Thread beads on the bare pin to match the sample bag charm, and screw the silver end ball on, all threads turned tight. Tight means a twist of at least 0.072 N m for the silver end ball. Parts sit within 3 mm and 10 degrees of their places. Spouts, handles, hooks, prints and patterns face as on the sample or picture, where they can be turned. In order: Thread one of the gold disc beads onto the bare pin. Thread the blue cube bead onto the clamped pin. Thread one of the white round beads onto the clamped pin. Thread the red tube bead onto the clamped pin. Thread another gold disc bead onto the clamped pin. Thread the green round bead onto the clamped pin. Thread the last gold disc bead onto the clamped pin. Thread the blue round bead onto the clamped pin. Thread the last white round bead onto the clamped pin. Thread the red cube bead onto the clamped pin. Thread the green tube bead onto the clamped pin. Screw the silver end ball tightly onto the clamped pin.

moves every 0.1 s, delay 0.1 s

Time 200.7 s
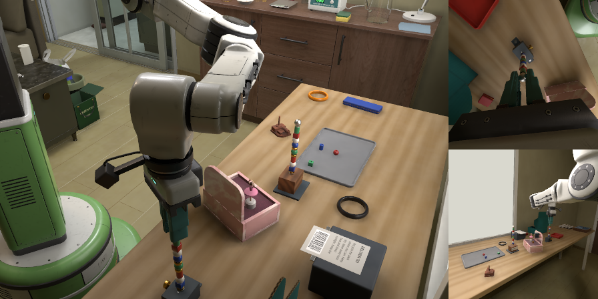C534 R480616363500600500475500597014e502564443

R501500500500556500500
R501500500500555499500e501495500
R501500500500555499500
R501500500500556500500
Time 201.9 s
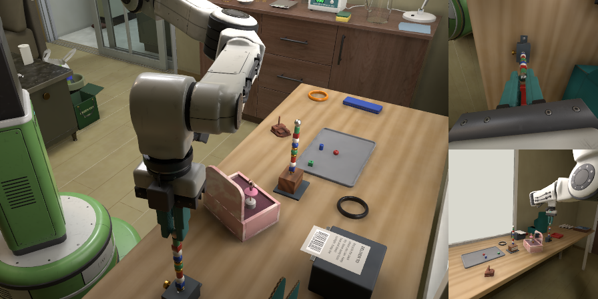C534 R480616363500600500583500444014e503561443

R501500500500556500500e501497501
R501500500500555500500
R502500501500555499500
R502500501500555499500
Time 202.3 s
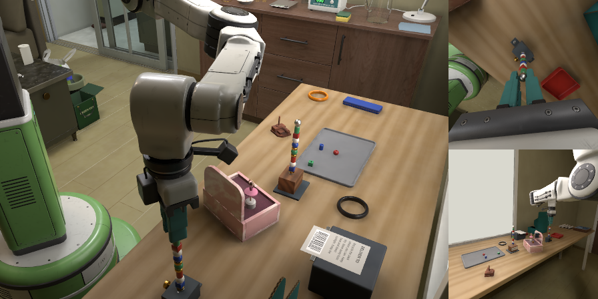C534 R480616363500600500518500402015e503561443

R502500500500556499500e500496499
R502500500500556499500
R502500500500555499500
R502500500500555499500
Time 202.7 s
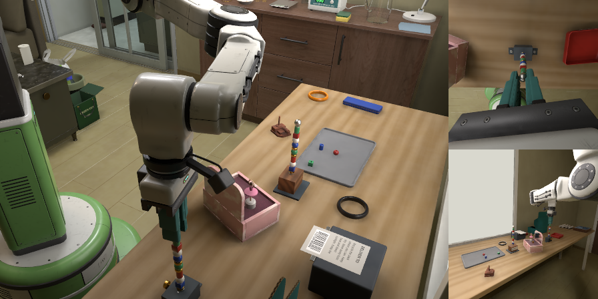C534 R480616364500600500441500419014e503560443

R502500500500555499500e500496499
R501500500500556499500
R501500500500556499500
R501500500501552500500
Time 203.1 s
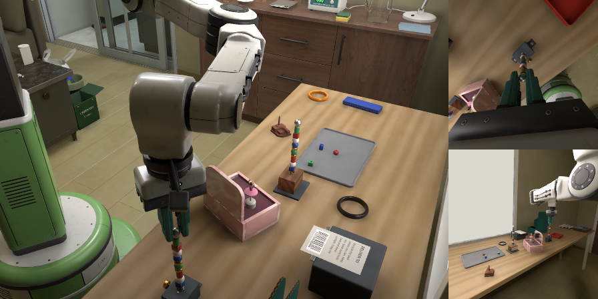C534 R480616363500600500401500485015e503559443

R500500500500496500500
hold
hold
hold
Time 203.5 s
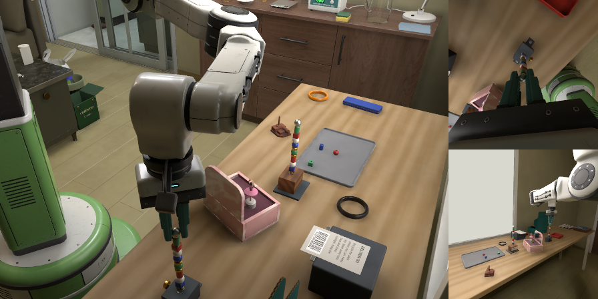C534 R480616363500600499404500473014e503560443

R500500500500499500500
hold
R500500500500504500500
R500500500500510500500e501496501
R500500500500509500500
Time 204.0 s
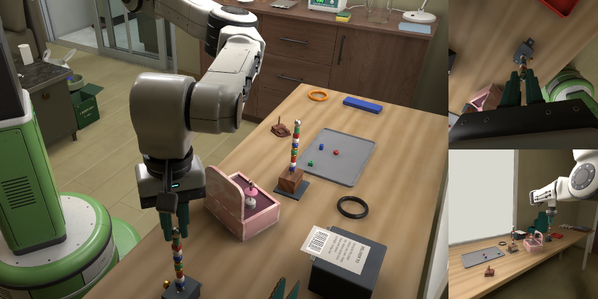C534 R480616363500600499402500478014e503560443

R500500501500505500500
hold
hold
R500500500500501500520
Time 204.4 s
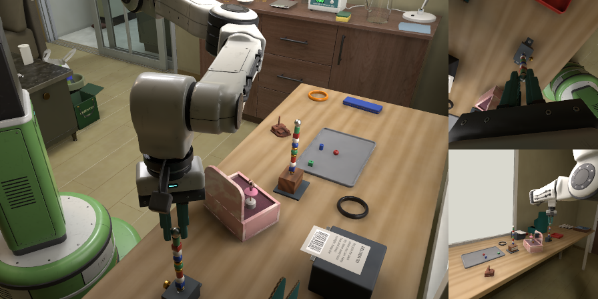C534 R480616363500600499402500482014e503559443

hold
hold
hold
hold
hold
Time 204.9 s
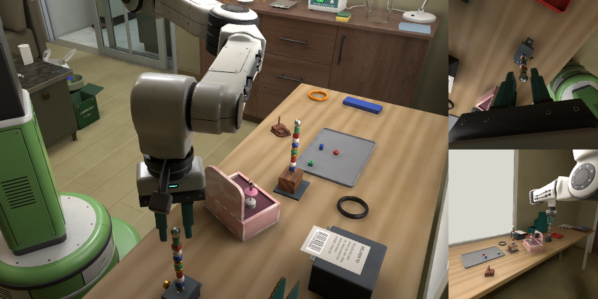C534 R480616363500600499402500483034e503559443

R500497500
R500492500
R499483500
R499472500
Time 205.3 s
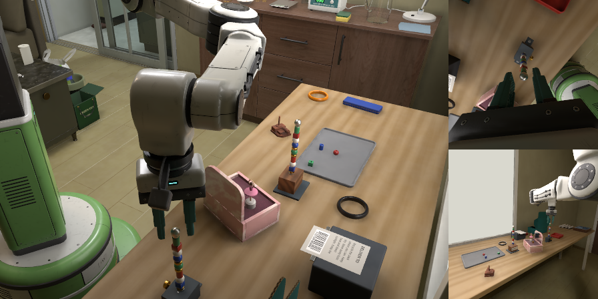C534 R480613363500600499402500483034e503558443

R499464500
R500460500
R500464500
R500474500
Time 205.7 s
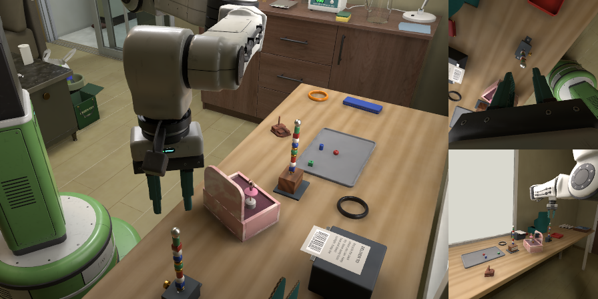C534 R480597363500600499401500483034e503550443

R500485500
R500494501
R500498500
hold
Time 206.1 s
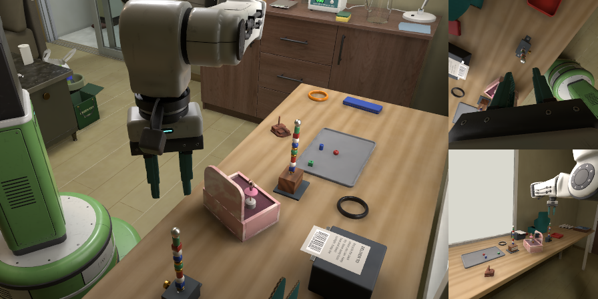C534 R480593363500600499402500483034e502548442

hold
hold
hold
hold
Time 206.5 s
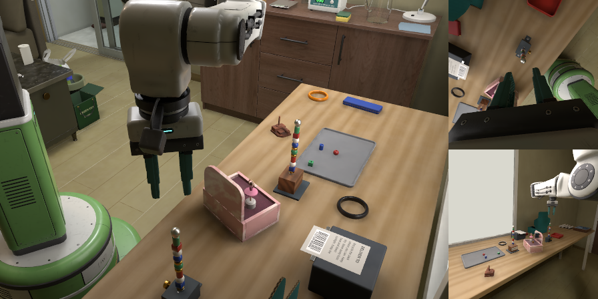C534 R480593363500600499402500483034e502548442

hold
hold
hold
hold
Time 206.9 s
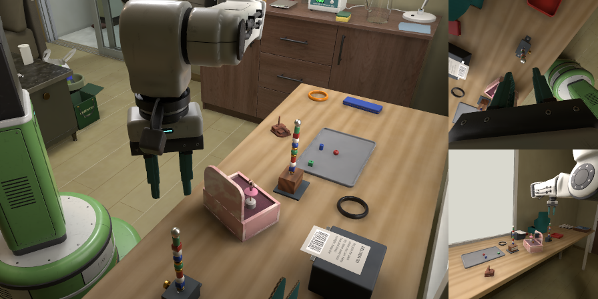C534 R480593363500600499402500483034e502548442

done
